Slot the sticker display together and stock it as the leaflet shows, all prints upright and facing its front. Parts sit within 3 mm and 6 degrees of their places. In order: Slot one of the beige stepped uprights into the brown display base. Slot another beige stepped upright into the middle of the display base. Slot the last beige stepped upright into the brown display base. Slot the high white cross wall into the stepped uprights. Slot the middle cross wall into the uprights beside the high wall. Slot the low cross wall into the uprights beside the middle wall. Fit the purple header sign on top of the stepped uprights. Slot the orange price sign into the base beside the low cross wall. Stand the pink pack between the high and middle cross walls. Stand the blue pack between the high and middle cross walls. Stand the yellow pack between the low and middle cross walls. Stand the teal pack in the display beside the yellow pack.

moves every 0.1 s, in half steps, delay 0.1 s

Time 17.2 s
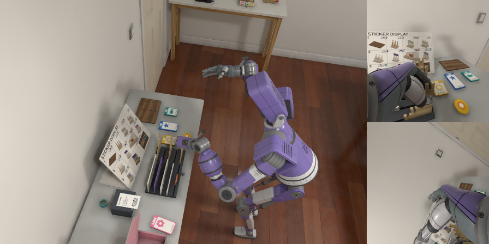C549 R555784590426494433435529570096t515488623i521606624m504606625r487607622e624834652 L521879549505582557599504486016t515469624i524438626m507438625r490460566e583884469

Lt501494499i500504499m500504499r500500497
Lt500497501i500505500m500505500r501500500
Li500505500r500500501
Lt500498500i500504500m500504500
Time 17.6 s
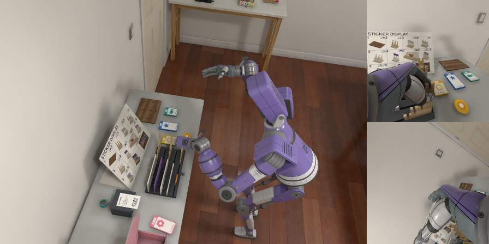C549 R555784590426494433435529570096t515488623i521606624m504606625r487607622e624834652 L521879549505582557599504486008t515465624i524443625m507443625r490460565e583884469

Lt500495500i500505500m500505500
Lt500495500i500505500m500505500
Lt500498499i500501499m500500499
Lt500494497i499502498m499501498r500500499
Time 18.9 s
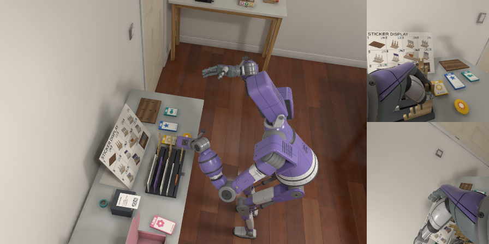C549 R555784590426494433435529570096t515488623i521606624m504606625r487607622e624834652 L521879549505582557599504486002t515463624i523446625m506446625r490460559e583884469

L504460499
L523454494r500499498
L545456489
L564458484
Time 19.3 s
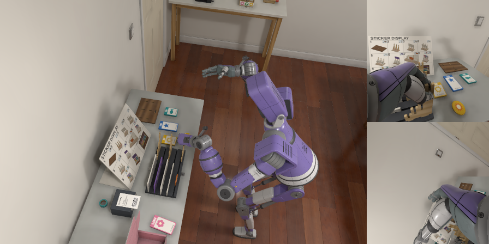C549 R555784590426494433435529570096t515488623i521606624m504606625r487607622e624834652 L524871548504582557599504486002t515463624i523446625m506446625r490458557e580882470

L574460483
L568464485
L552474487
L531486492
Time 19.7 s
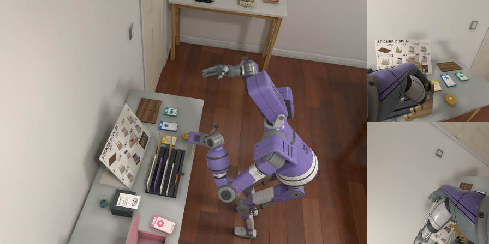C549 R555784590426494433435529570096t515488623i521606624m504606625r487607622e624834652 L538863545504582558599505486002t515463624i523446625m506446625r490458556e581882468

hold
hold
hold
hold
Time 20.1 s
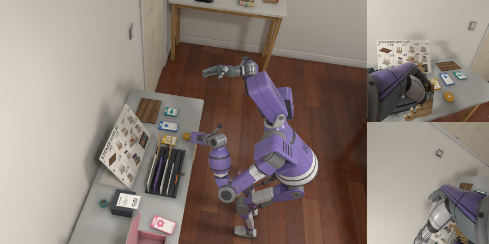C549 R555784590426494433435529570096t515488623i521606624m504606625r487607622e624834652 L541863544505582557599504486002t515463624i523446625m506446625r490458556e581882468

L500498500 B501499500
B501496501
B502493502
R501500504 B504490503
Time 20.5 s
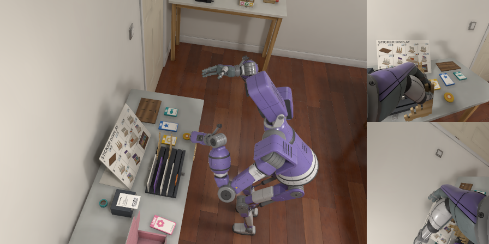C549 R554784590426494433435529570096t515488623i521606624m504606625r487607622e624834652 L540862545505582557599504486002t515463624i523446625m506446625r490458556e581882468

B505488503
B506485504
B507482504
B508480505
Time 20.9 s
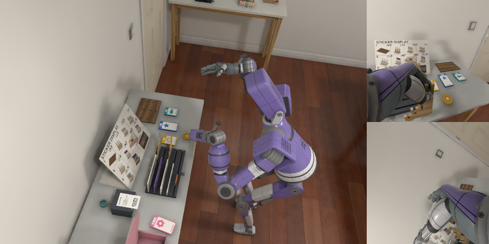C549 R553783595426494433434529569096t515488623i521606624m504606625r487607622e622834657 L539862549504582558599504487002t515463624i523446625m506446625r490458556e580882473

B509478506
B510475507
B511473507
B512471507
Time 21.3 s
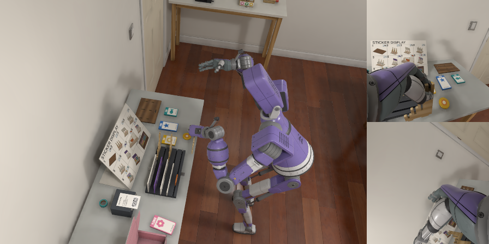C549 R550783604428494431433529568096t515488623i521606624m504606625r487607622e618834666 L537862558503582558599504489002t515463624i523446625m506446625r490458556e580882481

B513469508
B514467509
B514465509
B514464509
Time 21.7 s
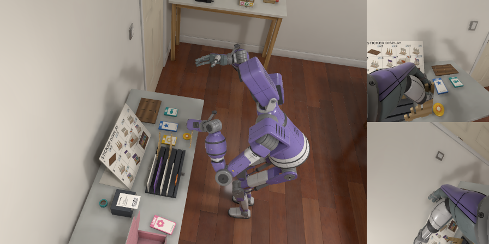C549 R546783615429494430431529567096t515488623i521606624m504606625r487607622e612834679 L534862569502582558600504491002t515463624i523446625m506446625r490458556e578882493

L500500500 B515462510
B516462510
B516461510
B516460511
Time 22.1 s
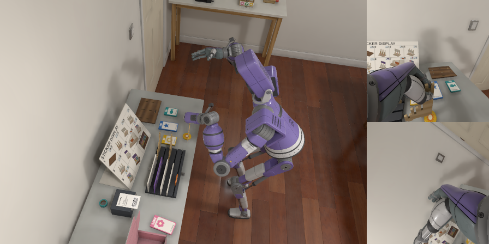C549 R541784629431494428430529565096t515488623i521606624m504606625r487607622e605834694 L530862582500582558600504494002t515463624i523446625m506446625r490458556e577882507

B517459511
B517458511
B517458511
Lt500490497r500499500 B517458511
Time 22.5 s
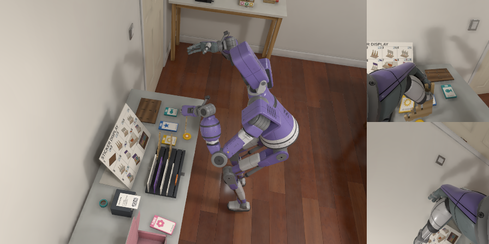C549 R534783643434494425428529562096t515488623i521606624m504606625r487607622e597834710 L525862596498582558600504497002t515463624i523446625m506446625r490458556e574882523

B517459511
B517459511
B517460511
B516460510
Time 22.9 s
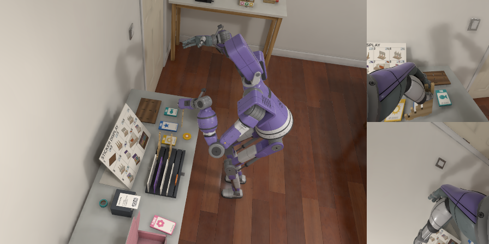C549 R527783658436494423425529560096t515488623i521606624m504606625r487607622e588834727 L520862610496582557600504501002t514463624i523446625m506446625r490457556e571882538

B516461510
B515462510
B515464509
B514465509
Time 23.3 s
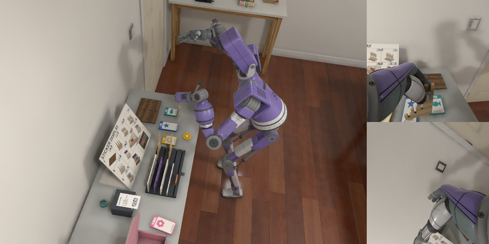C549 R521784671438494422424529558096t515488623i521606624m504606625r487607622e579834742 L514862624495582557600504503002t514463624i523446625m506446625r490457556e568882553

B514467509
B513467509
B512469508
B511472507
